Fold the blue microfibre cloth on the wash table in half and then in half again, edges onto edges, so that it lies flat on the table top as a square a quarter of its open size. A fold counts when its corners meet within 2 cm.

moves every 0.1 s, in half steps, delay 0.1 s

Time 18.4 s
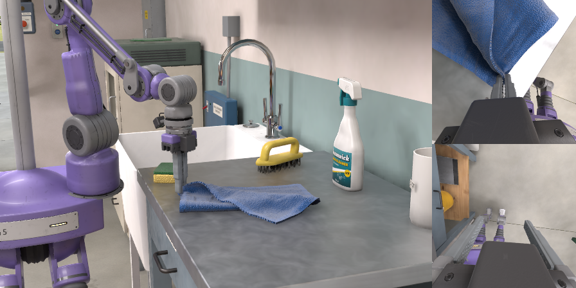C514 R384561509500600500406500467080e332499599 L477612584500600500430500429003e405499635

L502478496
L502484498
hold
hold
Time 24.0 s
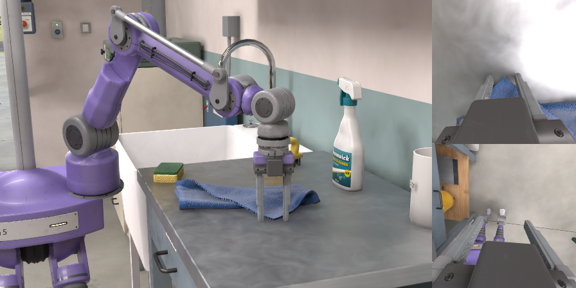C514 R384561509500600500406500467080e332499599 L528614539500600500400500502034e451517599

L500500506500500500490
L500500504500500500493
L500500504500500500493
L500500502500500500491
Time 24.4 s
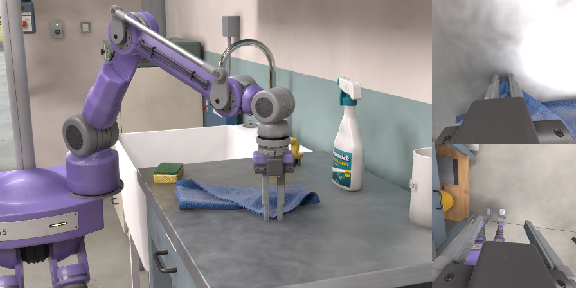C514 R384561509500600500406500467080e332499599 L528614540500600500400500502013e451517599

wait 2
L500498500
L500494502
L500488504
L500480506
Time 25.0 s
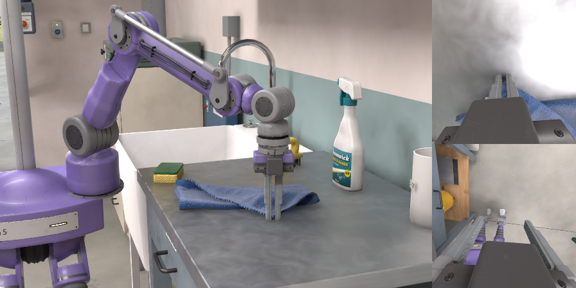C514 R384561509500600500406500467080e332499599 L528614540500600500400500502008e451517600

L500476506
hold
L500496500
hold
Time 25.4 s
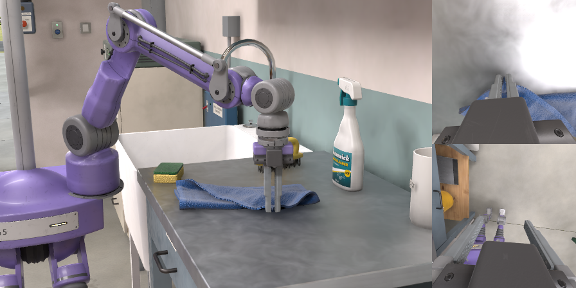C514 R384561509500600500406500467080e332499599 L528610541500600500400500501008e450515601

hold
L504488508498504502500
L507472518496506502500
L512454533490512503500
L516438543484518505500
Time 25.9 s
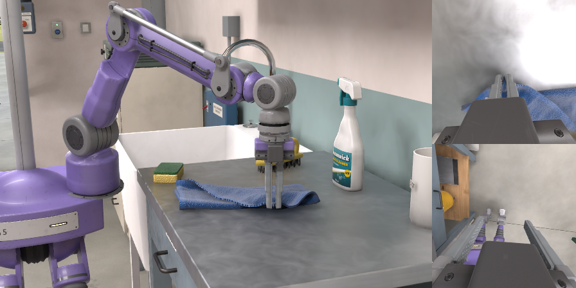C514 R384561509500600500406500467080e332499599 L529607543499600498400499504007e449514602

L519428555478526505500
L522426561472532504495
L524434570468534504500
L528448578466534504500
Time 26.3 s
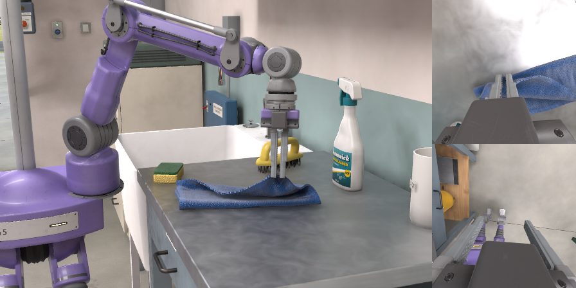C514 R384561509500600500406500467080e332499599 L533592554494598483403498522005e446509611

L531474586466534502500
L531502590466534500500
L527532584468532496500
L524552576470528496500
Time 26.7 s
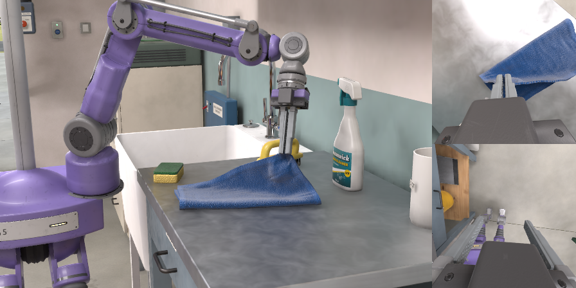C514 R384561509500600500406500467080e332499599 L539586572486591461411506545004e449508619

L516566567474522496500
L511572557480518497500
L506566540490510497500
L504554526
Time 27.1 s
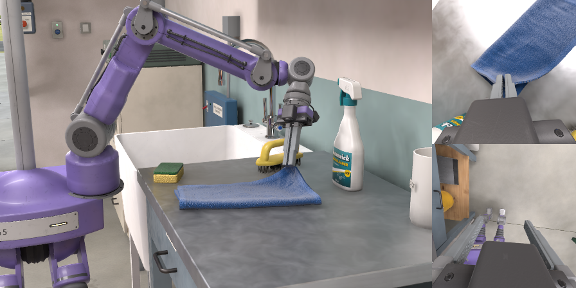C514 R384561509500600500406500467080e332499599 L543599587481582446420519557004e458513624

L501538516
L499526510502500500524
L500514504
hold
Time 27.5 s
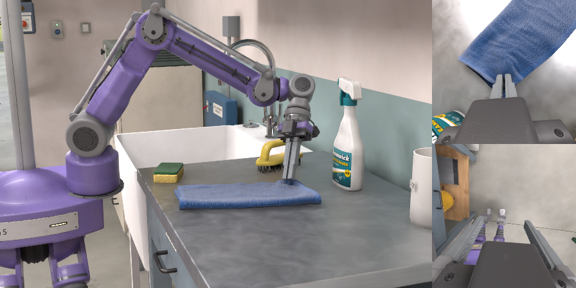C514 R384561509500600500406500467080e332499599 L543608591480582446421519558004e463515625

hold
hold
L500500500
hold
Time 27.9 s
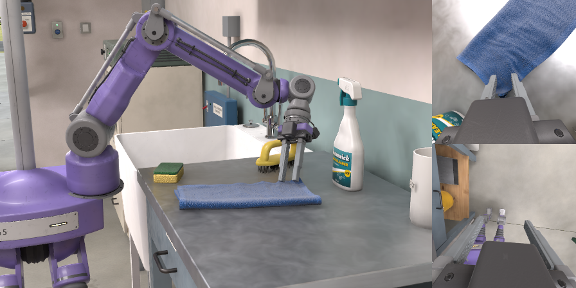C514 R384561509500600500406500467080e332499599 L543609591480582446421519558028e463516625

hold
L504486506504496500500
L510472509510490503500
L512462507518482505500
L512462499526474508500
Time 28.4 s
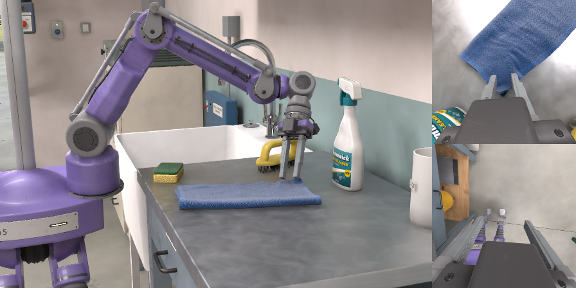C514 R384561509500600500406500467080e332499599 L544606592481584448419517556028e461514625

L510474493534464506500
L505486486540458504500
L503492484542454502500
L503494482542452500511
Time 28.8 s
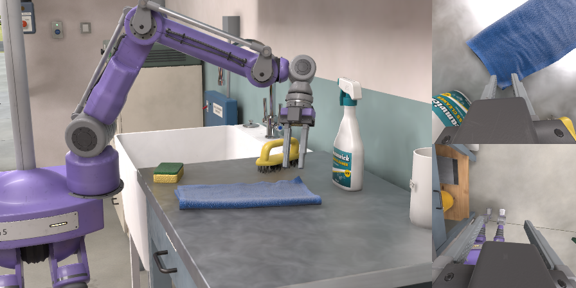C514 R384561509500600500406500467080e332499599 L546601592487592463408503540028e456511622

L501498480540452496500
L501500478536454494512
L501498482526464494500
L501498488516476495500
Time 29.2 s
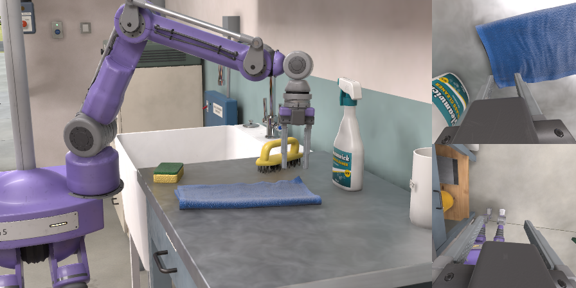C514 R384561509500600500406500467080e332499599 L547600587497600492400497501040e452510617

L498500494508488496500
hold
hold
hold
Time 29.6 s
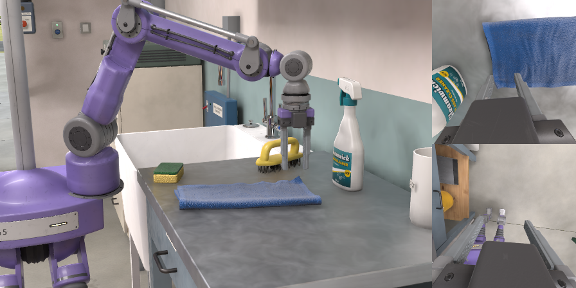C514 R384561509500600500406500467080e332499599 L546599585500600500401500490040e451510615

L488504507
L471510516500502500500
L448516525
L432520532500502500508
